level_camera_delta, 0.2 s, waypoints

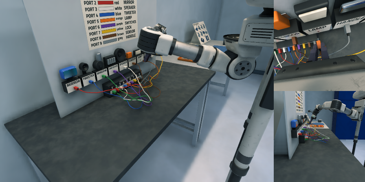R 51 332 1092, -37 88 29, 62 0 79, 12. Base. Camera 497, -2 47 88, 100 4 0

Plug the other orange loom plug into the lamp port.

R499501501500500500488 B500500500
